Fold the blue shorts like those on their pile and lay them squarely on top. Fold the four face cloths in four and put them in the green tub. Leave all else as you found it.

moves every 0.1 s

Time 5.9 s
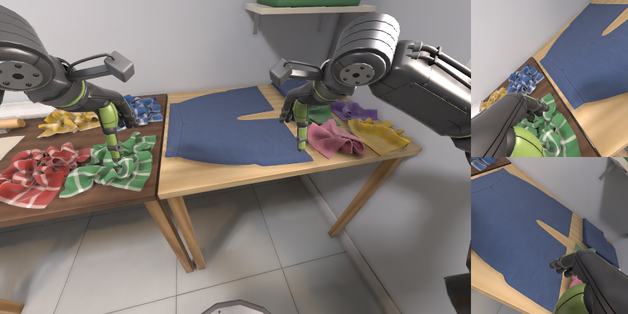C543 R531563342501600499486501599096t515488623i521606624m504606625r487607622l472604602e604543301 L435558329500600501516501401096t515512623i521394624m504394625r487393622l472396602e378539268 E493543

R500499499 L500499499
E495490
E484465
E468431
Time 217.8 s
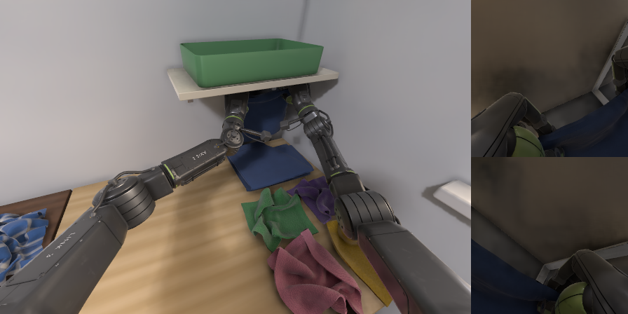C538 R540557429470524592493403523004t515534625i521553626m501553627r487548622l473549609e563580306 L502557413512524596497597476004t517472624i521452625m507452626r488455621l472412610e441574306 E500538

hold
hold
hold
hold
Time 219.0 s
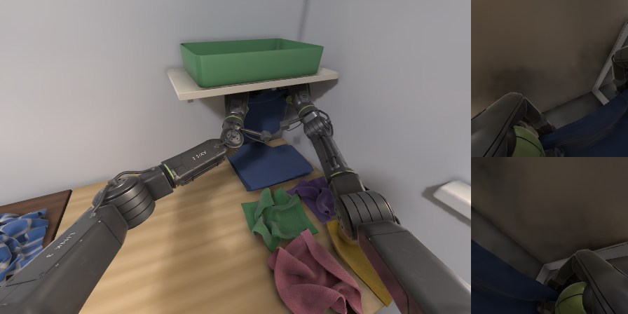C538 R540557429470524592493403523004t515534625i521553626m501553627r487548622l473549609e563580306 L502557413512524596497597476004t517472624i521452625m507452626r488455621l472412610e441574306 E500538

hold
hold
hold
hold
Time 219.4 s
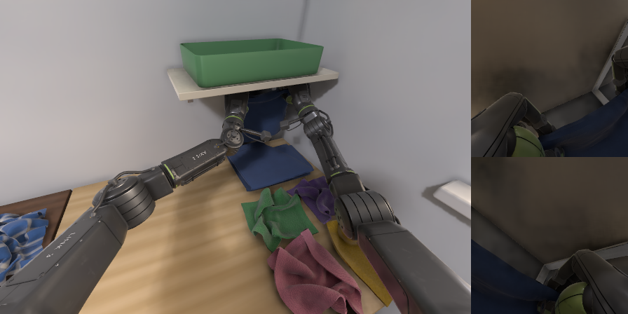C538 R540557429470524592493403523004t515534625i521553626m501553627r487548622l473549609e563580306 L502557413512524596497597476004t517472624i521452625m507452626r488455621l472412610e441574306 E500538

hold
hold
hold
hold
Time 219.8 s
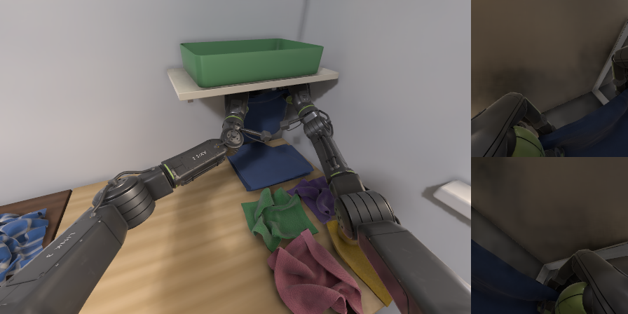C538 R540557429470524592493403523004t515534625i521553626m501553627r487548622l473549609e563580306 L502557413512524596497597476004t517472624i521452625m507452626r488455621l472412610e441574306 E500538

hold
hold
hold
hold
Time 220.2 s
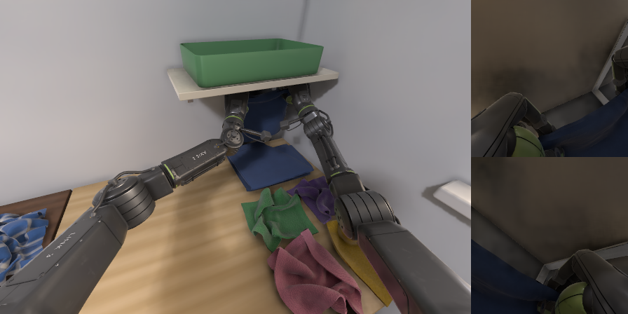C538 R540557429470524592493403523004t515534625i521553626m501553627r487548622l473549609e563580306 L502557413512524596497597476004t517472624i521452625m507452626r488455621l472412610e441574306 E500538

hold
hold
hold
R499501497499500500500 L499502498499500500500
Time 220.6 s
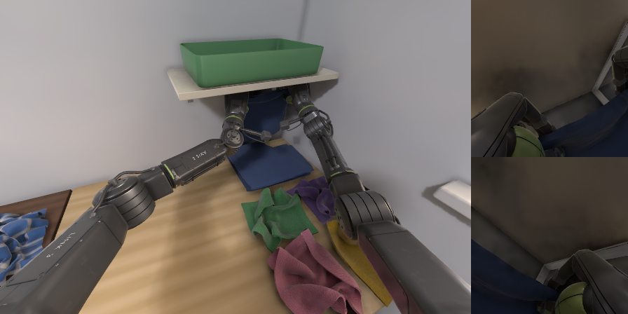C538 R540557429470524592493403523004t515534625i521553626m501553627r487548622l473549609e563580306 L502557413512524596497597476004t517472624i521452625m507452626r488455621l472412610e441574306 E500538

R498505497498500499500 L498505497
R498509496498500499500 L497509497498500500500
R499510495497500499500 L498510496496500500500
R500510495496500498500 L499510495496500501500
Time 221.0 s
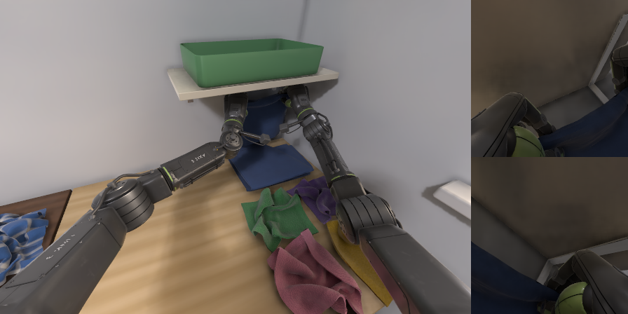C538 R540562428470528591492404527004t515534625i521553626m501553627r487548622l473549609e565583305 L501561412512528595497596472004t517472624i521452625m507452626r488455621l472412610e440575306 E500538

R501508494496500498500 L500509494496500501500
R502506491497500499500 L502508492496500500500
R503506488497500499500 L503506489496500500500
R504505486496500499500 L503505486496500501500
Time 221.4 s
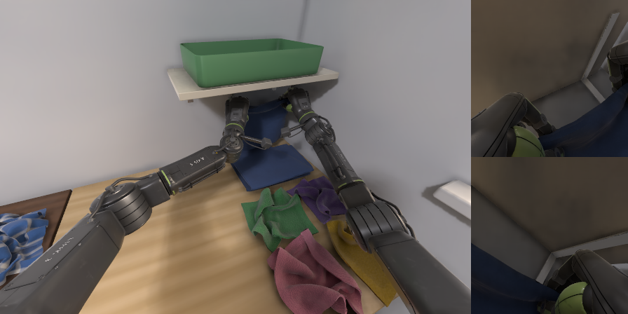C538 R541566425471534590489406532004t515534625i521553626m501552627r487548622l473549609e571586302 L502566409512534593496594466004t517472624i521452625m507452626r488455621l472412610e438578305 E500538

R504505486496500499500 L504505486497500501500
R504505486497500499500 L504505487497500500500
R504505487497500499500 L504505487497500500500
R503505488497500499500 L503505487497500501500e497500500
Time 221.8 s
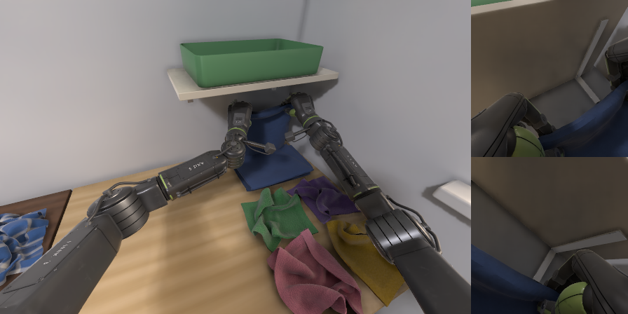C538 R543569420472539588488408537004t515534625i521553626m501552627r487548622l473549609e581587298 L504569404511539591496592461004t517472624i521452625m507453626r488455621l472412610e436580304 E500538

R503505488497499499500 L504505487497500501500
R503505487497499499500 L503505488497500500500
R504505487497500499500 L503505488497500500500
R503504490497500499500 L502504490497500500500
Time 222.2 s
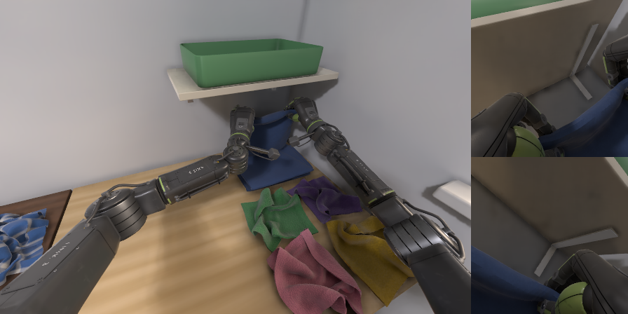C538 R545572415472543586487410541004t515534625i521553626m501552627r487548622l473549609e589587294 L506572399511543589495590457004t517472624i521452625m507453626r488455621l472412610e435581304 E500538

R501502493498500499500 L501502492498500501500
R500499496 L500500496
hold
hold
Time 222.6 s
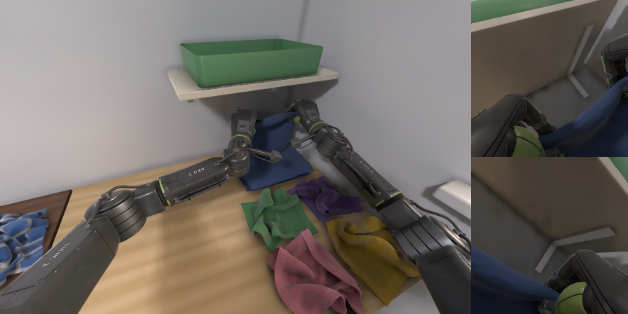C538 R546573413473545585486411543004t515534625i521553626m501552627r487548622l473549609e592586293 L507573397511545589494589455004t517472624i521452625m507453626r488455621l472412610e435581304 E500538

hold
L499498498
hold
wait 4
R500498499
